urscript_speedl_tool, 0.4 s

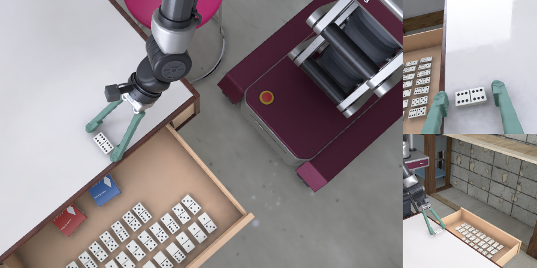R -212 919 156, -58 64 -50, -66 0 75, 68. Camera 1674, 0 98 18, 100 0 0

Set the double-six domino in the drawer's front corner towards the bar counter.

speedl(in_tool([-0.001, 0.000, -0.004, 0.00, 0.00, 0.00]), a=5)
rq_move(74)
